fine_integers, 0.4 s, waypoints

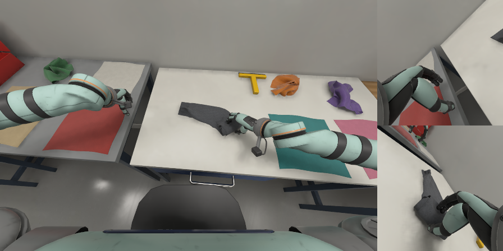R 412 -185 851, 21 14 -97, 81 53 25, 37, tips 13 15 104, 18 64 105, 3 65 105. L 475 242 903, 0 0 -100, -100 -10 0, 50, tips 13 -8 104, 18 -71 105, 4 -71 105. Base. Head 0 50. Camera 158 0 1306, 50 0 -87, 0 -100 0
41215,-18476,85121,14349,26424,3332,3698,1252,1490,10410,1782,6426,10487,325,6469,10506,47465,24207,90317,23260,-21098,-32,4999,1258,-797,10443,1762,-7058,10541,360,-7054,10520,0,0,0,-6,8727

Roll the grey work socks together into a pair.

41463,-18308,83545,14347,26420,3294,3777,1297,1397,10369,1779,6441,10483,325,6445,10503,47439,24216,90322,23259,-21097,-21,5040,1264,-782,10442,1769,-7141,10512,357,-7122,10524,4,16,-1,-3,8726
